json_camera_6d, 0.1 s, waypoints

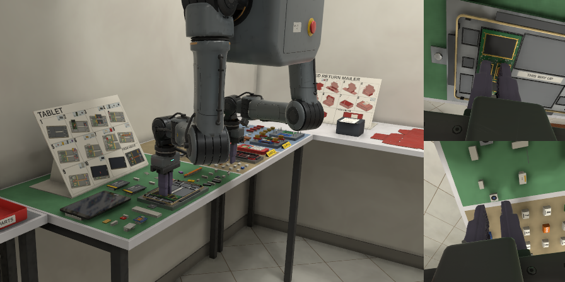R 66 68 1816, -3 97 25, -87 -15 48, 18. L -149 159 1530, -3 97 26, 51 -21 84, 11. Base. Camera 583, 3 -97 -26
{"right": {"position": [0.066, 0.068, 1.816], "rotation": [-0.499, 0.206, -0.842, -0.866, -0.152, 0.477], "gripper": 0.018}, "left": {"position": [-0.149, 0.159, 1.530], "rotation": [-0.862, -0.157, 0.481, 0.505, -0.205, 0.838], "gripper": 0.011}, "base": [0.000, 0.000, 0.000]}

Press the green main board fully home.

{"right": {"position": [0.065, 0.068, 1.816], "rotation": [-0.506, 0.206, -0.837, -0.862, -0.154, 0.483], "gripper": 0.018}, "left": {"position": [-0.149, 0.160, 1.529], "rotation": [-0.863, -0.154, 0.482, 0.505, -0.201, 0.839], "gripper": 0.000}, "base": [0.000, 0.000, 0.000]}
